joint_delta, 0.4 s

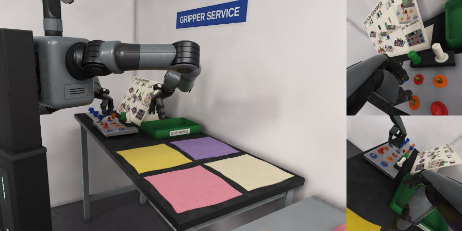R joints 66 80 -82 106 -61 39 132, 488 -136 147, -1 1 -100, 34 94 1, 96, tips 17 -13 122, 29 106 123, 6 107 125, -18 107 121. L joints -5 31 -31 135 -11 -92 56, 445 207 99, 5 4 -100, -94 -33 -6, 23, tips 17 -27 123, 25 -66 125, 6 -67 125, -13 -40 67. Torso joints 718. Base. Camera -471 -973 452, 77 59 -24, 62 -79 4

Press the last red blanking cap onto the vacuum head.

Rt500500500r500500500 L553453545433488433553501t500500500i500500500m500500500r500500500 B500500500
